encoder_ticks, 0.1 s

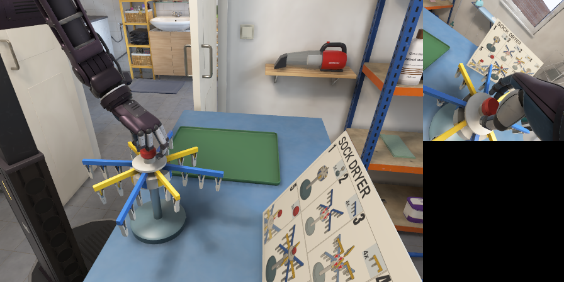R joints 56 124 -134 113 -16 -33 152, 27 -561 221, 0 0 -100, 26 -96 0, 40, tips 12 13 104, 20 66 105, 5 65 105, -8 34 55, -18 32 49. Torso joints 920. Base. Camera -286 -998 556, 66 55 -52, 64 -77 -1
2683,3461,524,3335,1869,1669,3778,40,12,13,104,20,66,105,5,65,105,-8,34,55,-18,32,49,920,0,0,2048

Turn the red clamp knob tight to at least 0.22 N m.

2766,3518,492,3293,1733,1778,3719,31,12,18,104,20,61,105,5,60,105,-8,34,55,-18,33,50,920,0,0,2048
